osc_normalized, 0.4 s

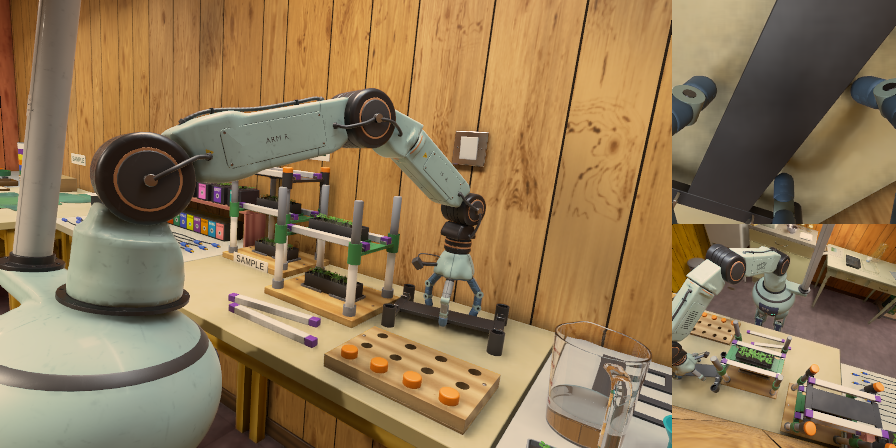R 603 -214 28, 0 1 -100, 98 21 0, 103, tips 0 -60 147, 51 30 147, -51 30 147. Base. Camera -312 -557 401, 78 60 -19, 62 -78 8

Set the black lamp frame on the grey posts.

[0.000, 0.000, 0.000, 0.000, 0.000, 0.000, -0.17, 0.000, 0.095, 0.000, -0.052, -0.032, 0.000, 0.052, -0.026, 0.000, 0.000, 0.000, 0.000]
